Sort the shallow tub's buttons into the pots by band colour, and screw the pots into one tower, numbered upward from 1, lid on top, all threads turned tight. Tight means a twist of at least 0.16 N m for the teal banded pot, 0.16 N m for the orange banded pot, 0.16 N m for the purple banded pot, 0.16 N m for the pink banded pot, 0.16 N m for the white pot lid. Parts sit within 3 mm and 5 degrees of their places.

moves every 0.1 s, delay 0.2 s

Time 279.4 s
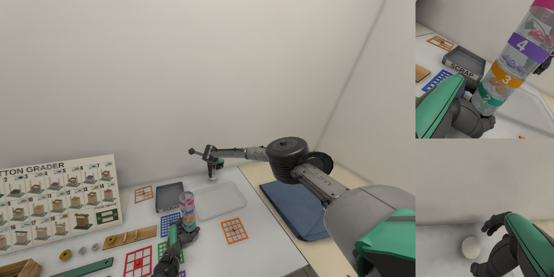C529 R512638404500600499540501592062t515509624i524585625m506585625r490540566l479539560e553554322 L488644330569541560566500425024t515476623i524439624m506434624r489456556l478458551e421608218

hold
hold
hold
hold
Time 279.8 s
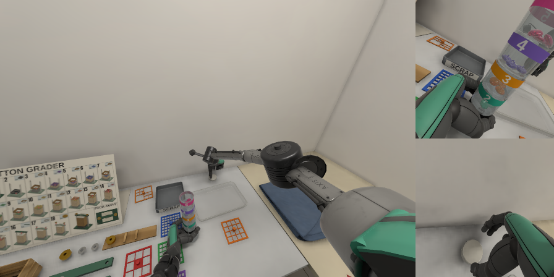C529 R512641406500600500540500592062t515509624i524585625m506585625r490540566l479539560e550557321 L488644330569541560566500425024t515476623i524439624m506434624r489456556l478458551e421608218

R498507500
R496513500
R496519500
R497519501
R499513500
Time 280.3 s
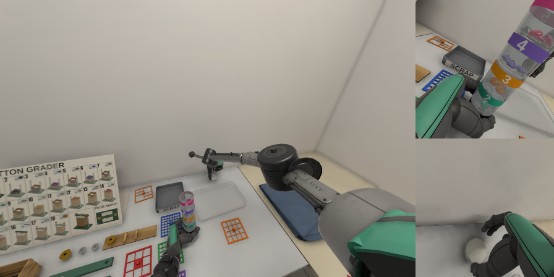C529 R511644406500600500540500592062t515509624i524585625m506585625r490540566l479539560e548559321 L488644330569541560566500425024t515476623i524439624m506434624r489456556l478458551e421608218

R499506500
hold
Rt500503500i500497500m500497500
Rt500505500i500495500m500495500
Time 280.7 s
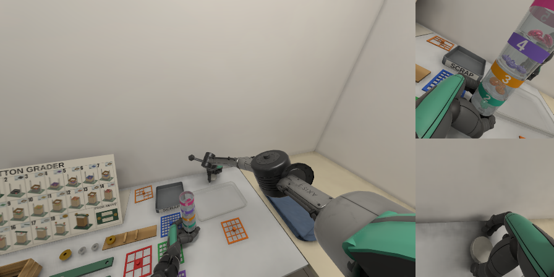C529 R511649406500600500540500592062t515509624i524585625m506585625r490540566l479539560e544563319 L488644330569541560566500425024t515476623i524439624m506434624r489456556l478458551e421608218

Ri500495500
Rt500504500i500495500m500495500
Rt500504500i500495500m500495500
Rt500504500i500495500m500495500
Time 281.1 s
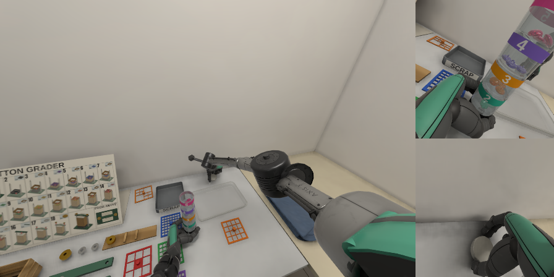C529 R511649406500600500540500592053t515513624i523580625m506581625r490540566l479539560e544563319 L488644330569541560566500425024t515476623i524439624m506434624r489456556l478458551e421608218

Rt500504500i500495500m500495500
Rt500499500i500495500m500500501
Ri500495500m500501500
Rt500504499i500499500m500498499
Rt501514498i500497499m500494498r500500498l500501498
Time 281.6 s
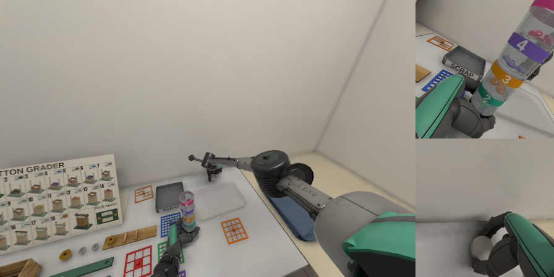C529 R511649406500600500540500592046t515514625i524574625m506577626r490540566l479539560e544563319 L488644330569541560566500425024t515476623i524439624m506434624r489456556l478458551e421608218

Rt502521497i499494499m500490498r500500497l501500497
Rt502521496i499491498
R500497500t501520496i499490498m500488497r500500497l501500497
R500494500i499489498r500500497
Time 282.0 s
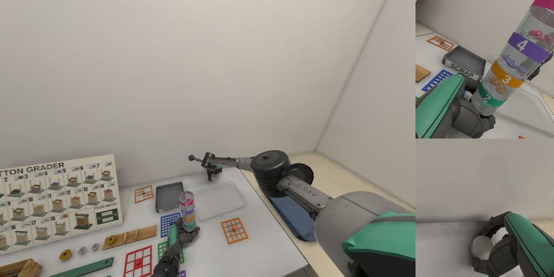C529 R511649406500600500540500592042t515518624i524574625m506576625r491540564l479539558e544563319 L488644330569541560566500425024t515476623i524439624m506434624r489456556l478458551e421608218

R500489500l500500498
R500485500t501520496r499500497l500500498
R500484500500499500500
R500486497500496500500r500500497l500501498
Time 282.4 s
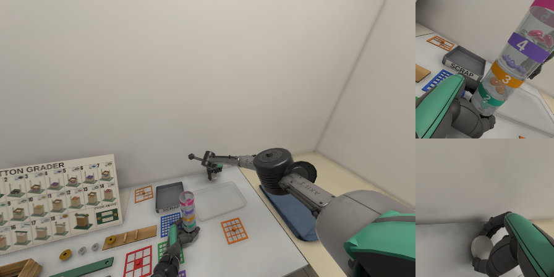C529 R511646406500600500540500592041t515517624i524573625m507576625r491540561l479539555e545561320 L488644330569541560566500425024t515476623i524439624m506434624r489456556l478458551e421608218

R498483492500488500500e524481505
R496478485499479500500
R494472477499467500500r500501499l500501498
R492470470499457500500
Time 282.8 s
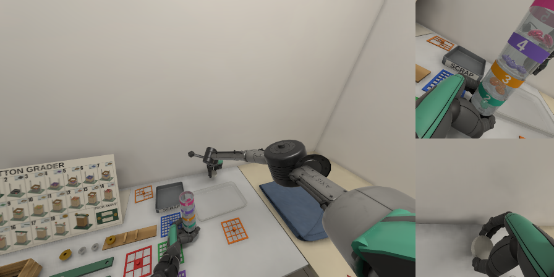C529 R510639404500600501530499595041t515517624i524573625m507575625r491540558l479540553e552556321 L488644330569541560566500425024t515476623i524439624m506434624r489456556l478458551e421608218

R490470465499450501500e551476490
R489471463499448501500r499501499l500501499e540478490
R489473466499451501500
R490475470499455501500
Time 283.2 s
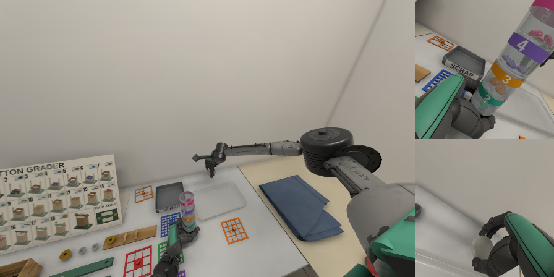C529 R506627392500600500470500595041t515517624i524572625m507575625r491541557l478541551e572546320 L488644330569541560566500425024t515476623i524439624m506434624r489456556l478458551e421608218

R491476472499457501500r500502499
R490476472499457500500
R490476471499456500500e507512496
R489474469499453501500e501512499
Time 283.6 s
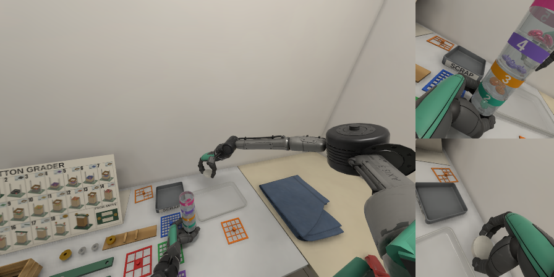C529 R502617379500600500419500559041t515517624i524572625m507575625r490542556l478542551e582541315 L488644330569541560566500425024t515476623i524439624m506434624r489456556l478458551e421608218

R489472466499449501500e492507504
R487470464499446501500e484502508
R487470464498445500500e475498511
R488471464498445500500e469496513
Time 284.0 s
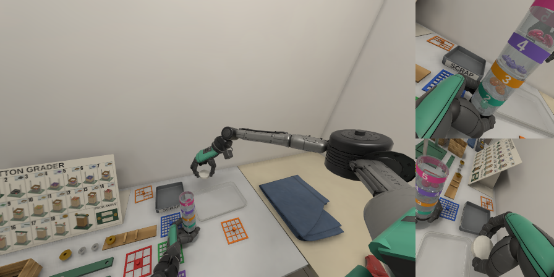C529 R498606366500600501400500495041t515517624i524572625m507575625r490543556l478542550e583544315 L488644330569541560566500425024t515476623i524439624m506434624r489456556l478458551e421608218

R488471464499446500500e467494512
R488477463499446500500e463495512
R488482463499446500500e462493510
R487488463498446499500e459491508
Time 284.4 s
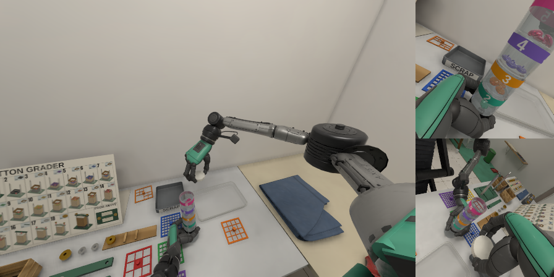C529 R493595351500600501431501428041t515517624i524572625m507575625r490543556l478542550e573543319 L488644330569541560566500425024t515476623i524439624m506434624r489456556l478458551e421608218

R488492464498446499500e459492506
R489495467499450499500e463495504
R490497470499456499500e469497502
R492498477499466499500e477496500
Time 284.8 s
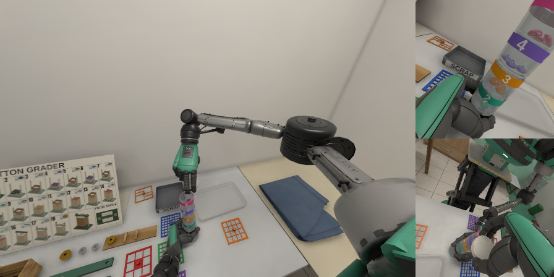C529 R488591336500600500499500400041t515517624i524572625m507575625r490543556l478542550e559539323 L488644330569541560566500425024t515476623i524439624m506434624r489456555l478458551e421608218

R495498485499477500500e484494500
R497499493499488500500e493494499
hold
hold
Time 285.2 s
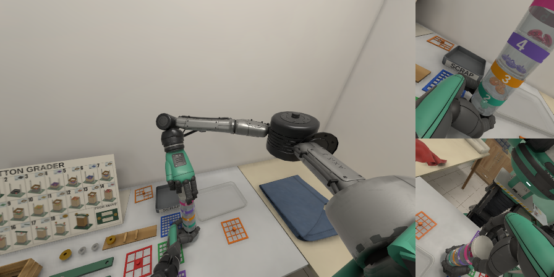C529 R486589328500600500541500409041t515517624i524572625m507575625r490543556l478542550e549537323 L488643330569541560566500425024t515476623i524439624m506434624r489456555l478458551e421608218

hold
R500503501
R500506501
R500509501
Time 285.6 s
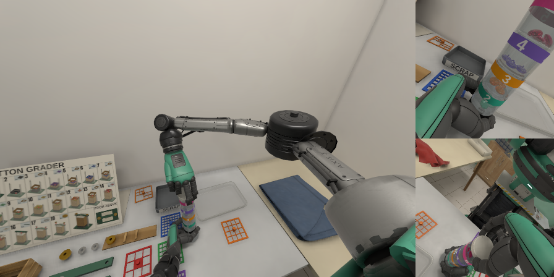C529 R485590327500600500543500410041t515517624i524572625m507575625r490543556l478542550e548537323 L488643330569541560566500425024t515476623i524439624m506434624r489456556l478458551e421608218

R500510501
R500507501
R500506501501502500500
R499506501501511500500
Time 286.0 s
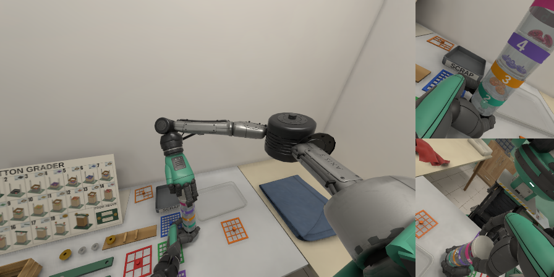C529 R485592328500600499543499410041t516517624i524572625m507575625r490543556l478542550e548538323 L488644330568541560566500425024t515476623i524439624m506434624r489456556l478458551e421608218

R498506501501523500500
R498506501500538500500e527504499
R498506500501549500500e537502498
R498505500501555500500e545501495
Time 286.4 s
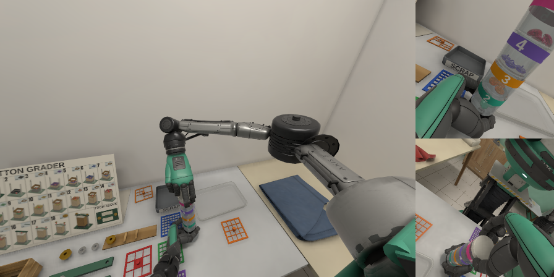C529 R485593328501600500523500403041t515517624i524572625m507575625r490543556l478542550e550539323 L488643330569541560566500425024t515476623i524439624m507434624r489456556l478458551e421608218

R498505499500556501500e548501492
R498504500500557501500e549499488
R498505501500557501500e547496485
R498505502500557501500
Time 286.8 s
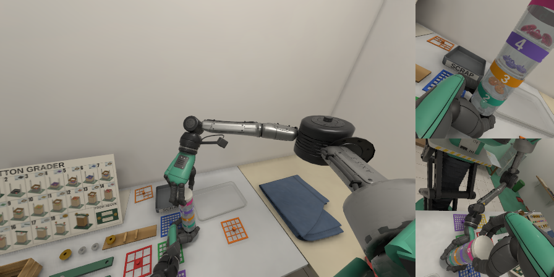C529 R484593328500600501450501413041t515517624i524572625m507575625r490543556l478542550e566539321 L488643330569540560566500425024t516476623i524439624m507434624r489456556l478458551e421608218

R498505502500556501500
R498504501500552501500
R499504502500548501500e519488489
R499504502499545501500
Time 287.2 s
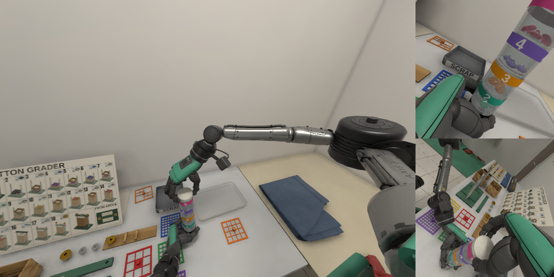C529 R483593329501600501403501474041t515517624i524572625m507575625r490543556l478542550e583537315 L488644331569540560566500425024t516476623i524438624m506434624r489456556l478458551e421608218

R499505502499544501500
R499505502500544500500
R500504503501546500500
R500504503501549500500
